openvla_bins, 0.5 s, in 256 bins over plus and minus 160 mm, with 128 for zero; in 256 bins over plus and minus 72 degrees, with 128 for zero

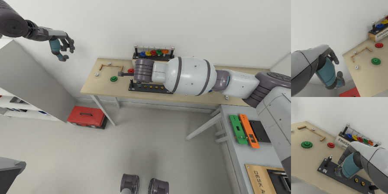R -35 -94 676, -10 50 86, 9 -86 50, 7, tips 21 38 153, 24 77 155, 9 54 91. L -408 -223 583, -1 53 85, -10 84 -53, 18, tips 24 -31 133, 26 -85 136, 9 -54 93. Base. Camera 577, 0 -54 -84

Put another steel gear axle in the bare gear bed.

162 92 96 128 128 128 16 128 128 128 128 128 128 128 128 128 128 128 128 128 128 128 38 128 128 128 128 128 128 128 128 128 128 128 128
